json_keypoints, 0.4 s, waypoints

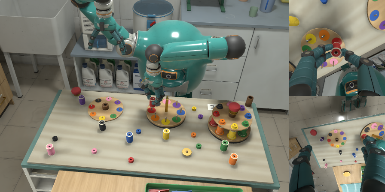R 332 -271 293, 0 0 -100, 7 100 0, 126, tips 0 -75 146, 12 74 147, -12 74 147. L 405 -67 97, 0 0 -100, -60 -80 1, 18, tips 0 18 144, 12 -17 146, -12 -17 146. Base. Camera 1335 16 920, -75 -10 -65, -13 99 1
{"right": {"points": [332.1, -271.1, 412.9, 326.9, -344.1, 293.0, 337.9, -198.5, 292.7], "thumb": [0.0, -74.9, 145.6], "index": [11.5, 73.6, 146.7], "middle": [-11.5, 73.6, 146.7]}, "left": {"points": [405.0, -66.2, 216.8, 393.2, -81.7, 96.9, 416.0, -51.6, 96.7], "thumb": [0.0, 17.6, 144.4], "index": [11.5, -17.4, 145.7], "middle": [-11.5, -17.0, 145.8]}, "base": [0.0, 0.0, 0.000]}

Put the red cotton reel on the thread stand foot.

{"right": {"points": [313.1, -275.6, 413.2, 303.5, -348.2, 293.3, 323.9, -203.6, 293.1]}, "left": {"points": [400.6, -76.8, 217.3, 392.7, -86.0, 97.4, 407.8, -68.8, 97.2], "thumb": [0.0, 3.3, 139.1], "index": [11.5, -5.9, 142.2], "middle": [-11.5, -4.5, 141.5]}, "base": [-0.7, -17.8, 0.067]}
